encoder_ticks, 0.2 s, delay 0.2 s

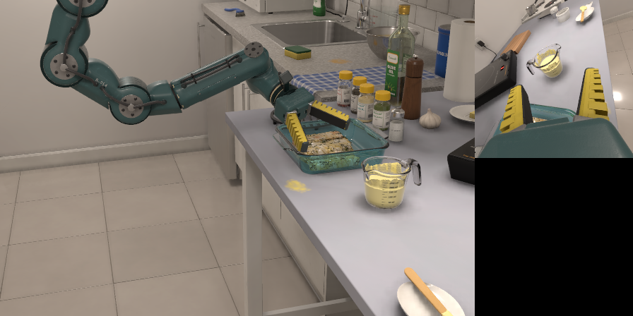R joints 3 -19 59 71 123 75 71, 469 -178 111, 39 -83 -40, -92 -34 -19, 92. Torso joints 446. Base. Camera -26 -1342 592, 23 89 -39, 97 -25 -2
2080,1827,2722,2860,3447,2903,2852,92,446,0,0,2048

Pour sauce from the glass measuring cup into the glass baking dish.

2144,2167,2641,2594,3519,3105,2816,92,446,0,0,2048
